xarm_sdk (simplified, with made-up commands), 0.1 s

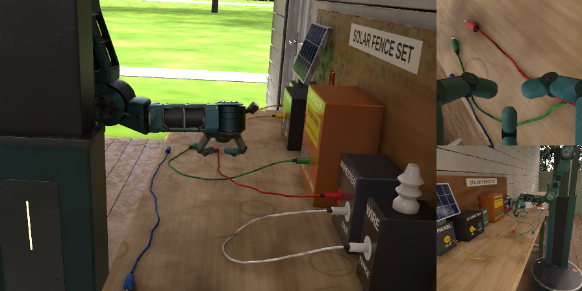R 236 -336 73, 61 7 -79, -78 -10 -62, 30, tips 0 -23 137, 21 12 136, -20 12 137. Base. Camera -928 -349 469, 95 1 -32, 3 -100 5
arm.set_servo_cartesian([236.4, -335.9, 72.6, -141.8, -0.1, -83.0])
arm.set_gripper_position(173)
arm.move_thumb(0.0, -23.1, 136.8)
arm.move_index(20.6, 11.9, 136.4)
arm.move_middle(-19.9, 11.5, 136.7)
base.move(0.0, 0.0, 0.0)

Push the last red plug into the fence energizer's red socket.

arm.set_servo_cartesian([240.1, -335.9, 71.4, -142.0, -0.1, -83.0])
arm.move_thumb(0.0, -23.7, 137.0)
arm.move_index(20.3, 11.7, 137.2)
arm.move_middle(-19.8, 12.0, 136.6)
base.move(36.1, 0.0, 0.2)
